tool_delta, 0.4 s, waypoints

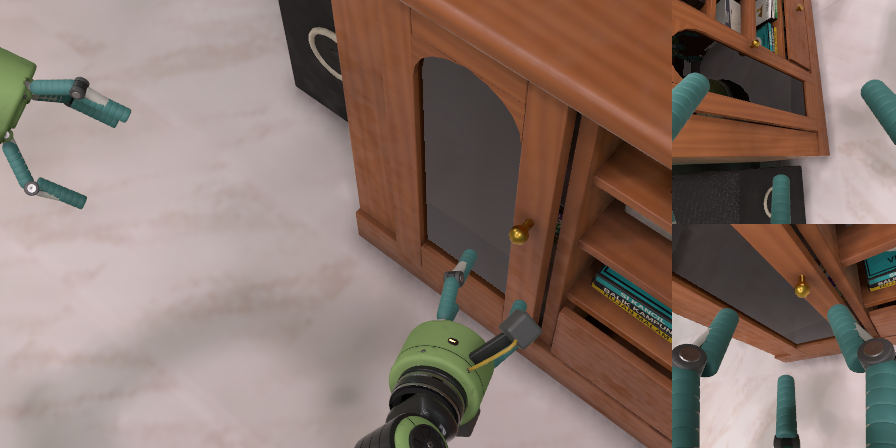R 52 993 455, 34 43 84, 91 10 -41, 67. L -289 876 567, 83 51 -23, -43 32 -84, 102. Camera 1484, -8 88 48, 100 9 0

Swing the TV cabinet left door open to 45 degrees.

R460505603487506496496 L500500500500500500500
